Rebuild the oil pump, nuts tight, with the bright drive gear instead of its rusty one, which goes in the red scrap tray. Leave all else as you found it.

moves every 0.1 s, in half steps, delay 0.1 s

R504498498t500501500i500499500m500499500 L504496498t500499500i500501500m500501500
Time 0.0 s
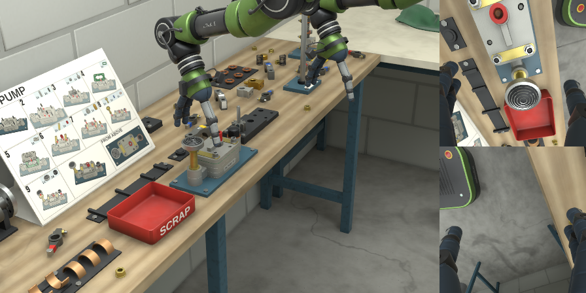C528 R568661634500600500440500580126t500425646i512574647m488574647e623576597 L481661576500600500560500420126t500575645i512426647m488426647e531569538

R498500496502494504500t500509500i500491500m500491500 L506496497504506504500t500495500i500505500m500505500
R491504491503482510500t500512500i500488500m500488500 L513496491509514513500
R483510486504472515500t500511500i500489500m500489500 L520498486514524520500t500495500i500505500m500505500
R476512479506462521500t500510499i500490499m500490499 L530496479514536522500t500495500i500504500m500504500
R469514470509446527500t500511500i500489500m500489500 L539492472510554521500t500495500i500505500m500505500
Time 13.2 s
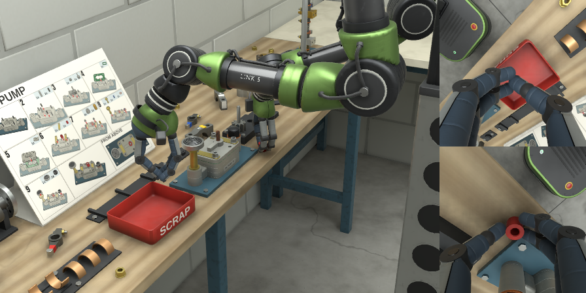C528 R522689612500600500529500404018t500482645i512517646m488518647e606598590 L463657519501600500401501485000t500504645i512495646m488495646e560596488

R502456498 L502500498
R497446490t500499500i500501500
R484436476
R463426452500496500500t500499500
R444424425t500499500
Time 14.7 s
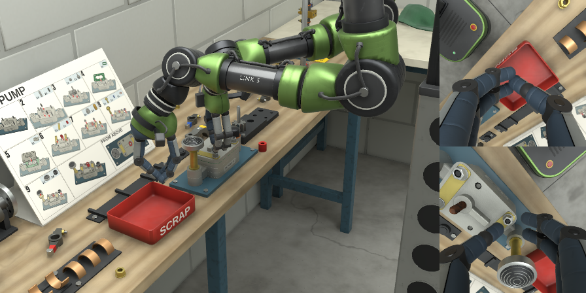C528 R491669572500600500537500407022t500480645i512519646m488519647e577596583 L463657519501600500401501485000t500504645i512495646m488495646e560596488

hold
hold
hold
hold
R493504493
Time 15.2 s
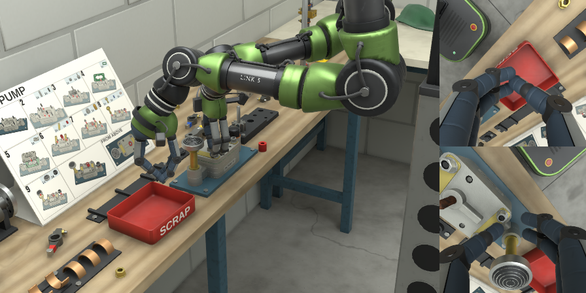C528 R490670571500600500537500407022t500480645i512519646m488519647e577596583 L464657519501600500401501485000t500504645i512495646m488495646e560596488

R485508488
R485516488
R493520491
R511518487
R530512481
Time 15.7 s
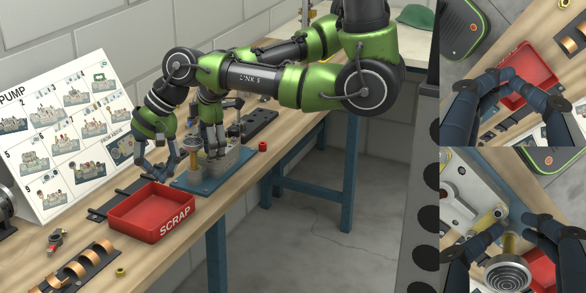C528 R488673569500600500537500407022t500480645i512519646m488519647e574595582 L463657519501600500401501485000t500504645i512495646m488495646e560596488

R541506492
R545502511
R541504531
R535504546
R512500542t500495502
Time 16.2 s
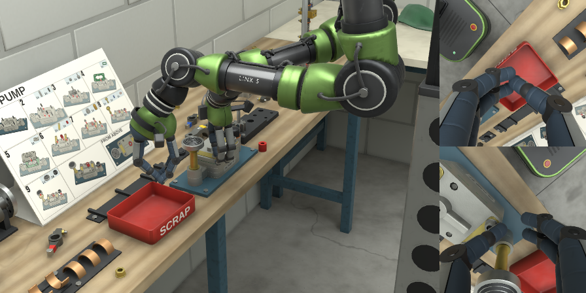C528 R495674570500600500538500407015t500487643i512519646m488519647e580597584 L463657519501600500401501484000t500504645i512495646m488495646e560596487

R491502529t500491503
R475504507t500489504
R464502484t500492502
R467500468
R478498459
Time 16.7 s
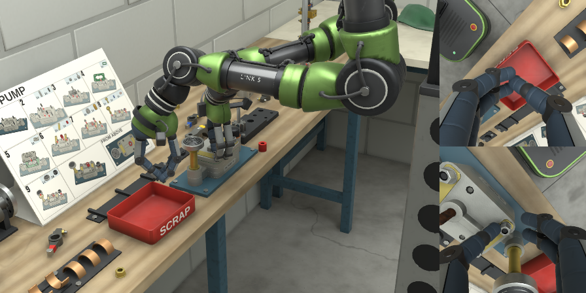C528 R491674572500600500537500407028t500473647i512519646m488519647e576596583 L463657519501600500401501485000t500504645i512495646m488495646e560596488

R500496464t500504499
R519496476t500505499
R534498498t500506499
R538500518t500505499
R536502536
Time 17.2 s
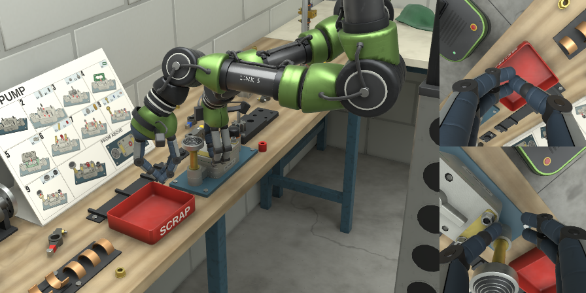C528 R492674567500600500538500407020t500482645i512519646m488519647e577596582 L463657519501600500401501484000t500504645i512495646m488495646e560596487

R525502545
R508502539
R489500527t500492502
R473498505t500491503
R463498486t500490503
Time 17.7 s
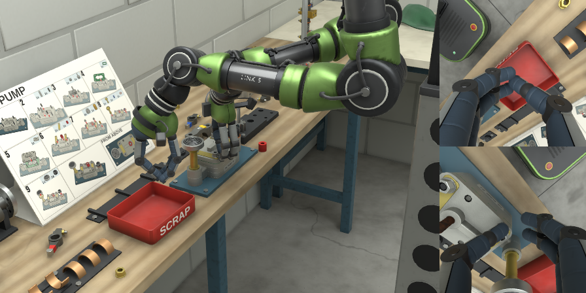C528 R495674573500600500537500407018t500484644i512519646m488519647e580597584 L464657519500600500401500485000t500504645i512495646m488495646e560596488

R463498470t500491503
R470498459
R494498461t500503499
R515498473t500506498
R533498496t500507498
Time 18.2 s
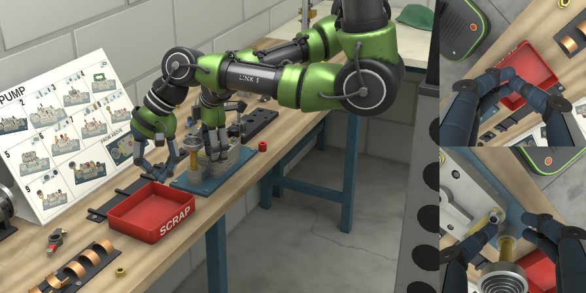C528 R490674567500600500537500407027t500474647i512519646m488519647e575595582 L463657519501600500401501485000t500504645i512495646m488495646e560596488

R540498516t500506499
R538500536t500505499
R531502548t500501500
R508502541t500497501
R487500527t500493502
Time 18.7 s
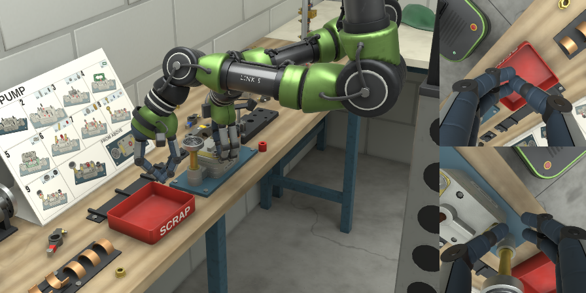C528 R496674572500600500538500407016t500485644i512519646m488519647e581597584 L464657519501600500401500485000t500504645i512495646m488495646e560596487

R469498505t500493502
R464498484t500495501
R463498474
R465498472
R478498479t500504499
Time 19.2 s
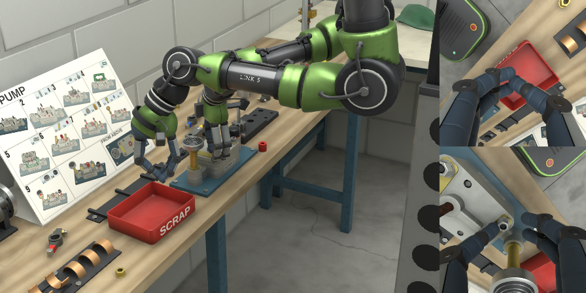C528 R490674571500600500537500407027t500475646i512519646m488519647e575596582 L463657519501600500401501485000t500504645i512495646m488495646e560596488

Rt500505499
R498498496
hold
hold
hold
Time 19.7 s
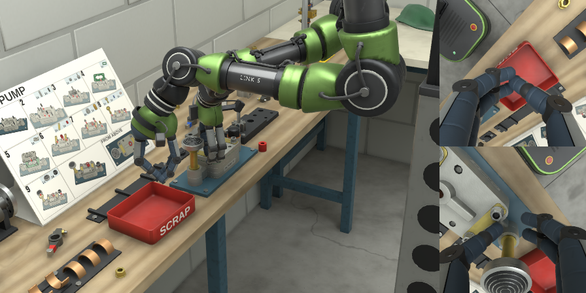C528 R488674569500600500537500407022t500479646i512519646m488519647e573595582 L464657519501600500401501485000t500504645i512495646m488495646e560596487

R515498490
R532498483
R543498493
R545498511
R541502533
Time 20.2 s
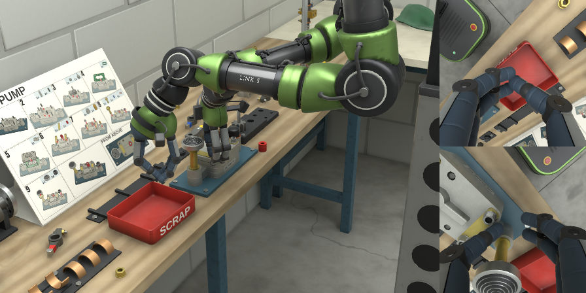C528 R491673567499600499538500407022t500480646i512519646m488519647e576596582 L463657519501600500401501485000t500504645i512495646m488495646e560596488

R535502546
R512500542t500494502
R491502529t500490503
R471500505t500490503
R464500484t500494502
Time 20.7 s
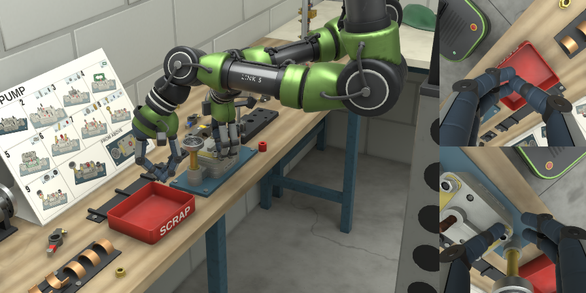C528 R494674574500600500537500407023t500479646i512519646m488519647e580597584 L464657519500600500401500485000t500504645i512495646m488495646e560596488

R469498466t500497501
R480498460
R502498464t500503499
R521498478t500505498
R534498498t500506498
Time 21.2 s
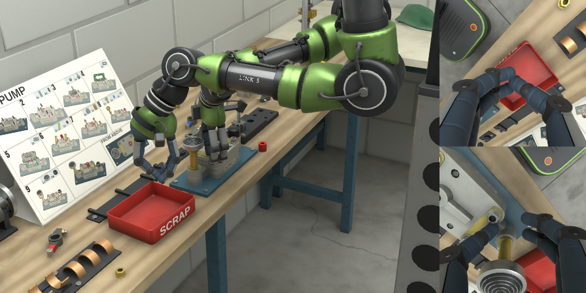C528 R490674568500600500538500407027t500474647i512519646m488519647e575595582 L463657519501600500401501485000t500504645i512495646m488495646e560596488

R538500518t500505499
R536502536t500503499
R527500545
R510502541t500496501
R489500529t500492503
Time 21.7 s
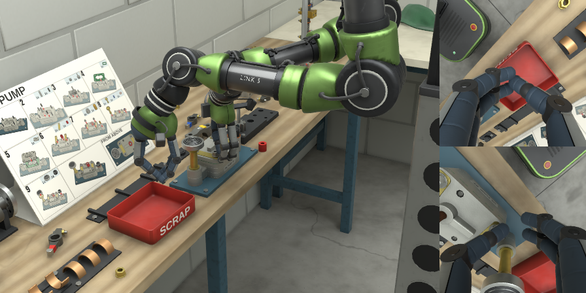C528 R495673571500600500538500407014t500487643i512519646m488519647e580597584 L464657519501600500401501485000t500504645i512495646m488495646e560596487

R473500505t500491503
R463498486t500490503
R465500468t500492503
R472498459t500497501
R496498461t500502500
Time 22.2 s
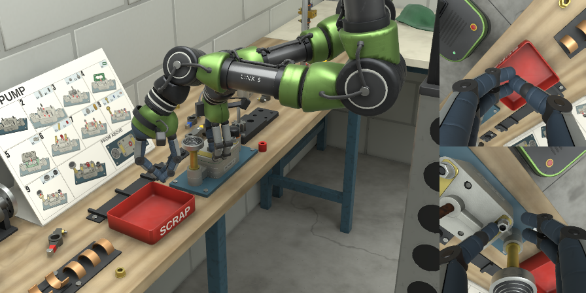C528 R490673570500600500537500407030t500472647i512519646m488519647e575596582 L463657519501600500401501485000t500504645i512495646m488495646e560596488

R517498474t500506499
R533498496t500506499
R540498516t500506498
R538500536t500505498
R531502548t500501499
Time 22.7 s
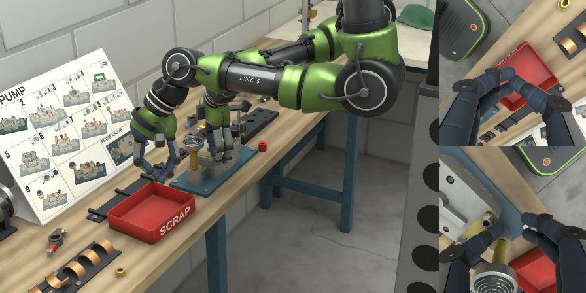C528 R494673568500600500538500408018t500484644i512519646m488519647e579597583 L463657519501600500401501484000t500504645i512495646m488495646e560596487

R508502541t500497501
R489502529t500493502
R471498505t500493503
R466498484t500495502
R467498466t500496501
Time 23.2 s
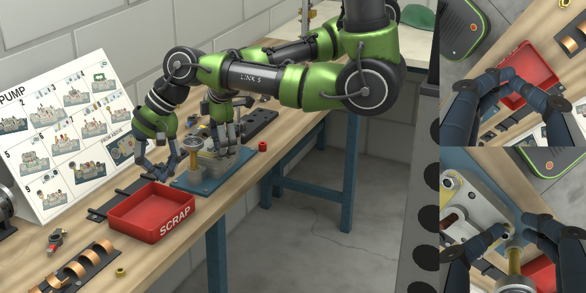C528 R493673573500600500537500407024t500478646i512519646m488519647e579596584 L464657519501600500401501485000t500504645i512495646m488495646e560596488

R477498457
R496498461t500504499
R517498474t500507499
R533498496t500508498
R540500516t500506499
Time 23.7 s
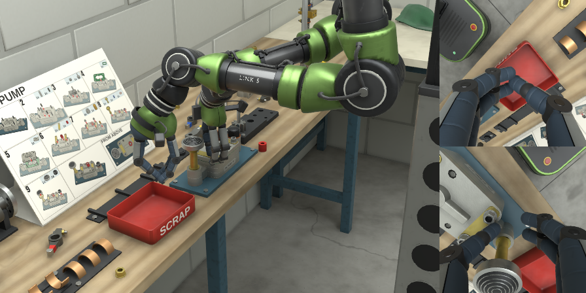C528 R491673567500600500538500407024t500477646i512519646m488519647e575595582 L463657519501600500401501485000t500504645i512495646m488495646e560596488

R536500536
R525500545
R508502539t500496501
R489502527t500494502
R474500503t500494501
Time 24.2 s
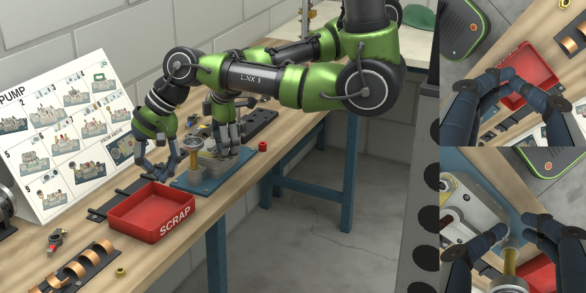C528 R496673573500600500537500407018t500484645i512519646m488519647e581597584 L464657519501600500401501485000t500504645i512495646m488495646e560596487

R466498482t500495501
R469498466
R478496457
R500498464t500504499
R519498476t500505499
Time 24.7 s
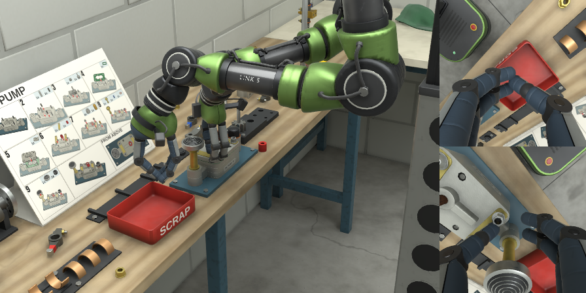C528 R490673569500600500537500407026t500475646i512519646m488519647e575596582 L463657519501600500401501485000t500504645i512495646m488495646e560596488

R532498498t500504499
R538500516t500503499
R535500534
R523500543
R504500539
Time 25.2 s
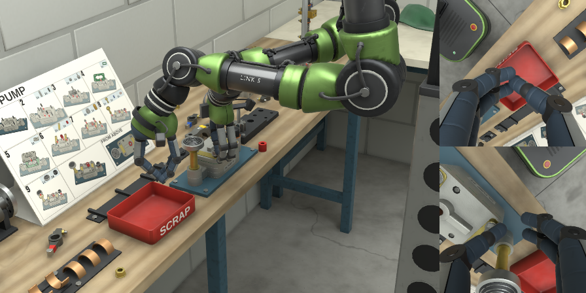C528 R495673569500600500538500407017t500485644i512519646m488519647e579597583 L464657519501600500401501485000t500504645i512495646m488495646e560596487

R487500525t500494502
R472500503t500495502
R468498482t500496502
R469498466
R480498460
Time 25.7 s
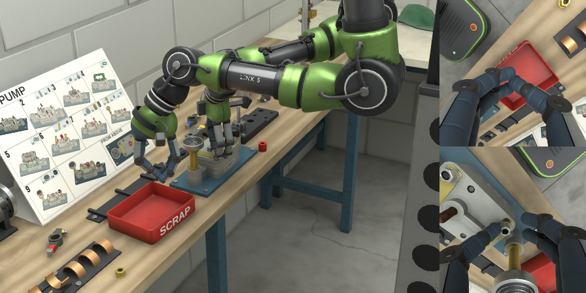C528 R492673572500600500537500407026t500475647i512519646m488519647e578596584 L463657519501600500401501485000t500504645i512495646m488495646e560596488

R500500464t500504499
R519500476t500506498
R533498496t500505498
R540498516t500504499
R535500534
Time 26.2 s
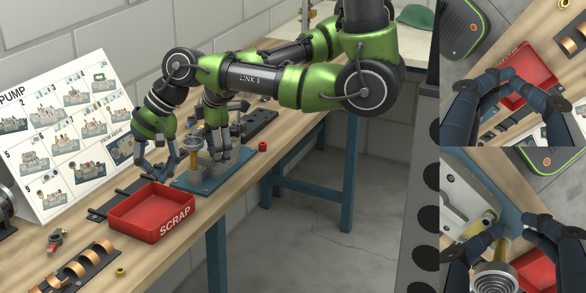C528 R492673567500600500538500407020t500481645i512519646m488519647e576596582 L463657519501600500401501485000t500504645i512495646m488495646e560596487

R522500543
R504500537t500496501
R485500525t500494501
R472500503t500495501
R466498484t500496501
